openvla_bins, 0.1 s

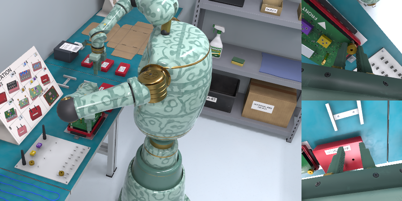R -287 -163 1958, -10 78 62, 30 -57 77, 32. L -293 123 1720, -9 79 61, 22 61 -76, 20. Base. Camera 1226, 10 -79 -61

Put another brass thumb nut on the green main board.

128 128 128 128 128 128 74 128 128 128 124 164 156 26 128 128 128
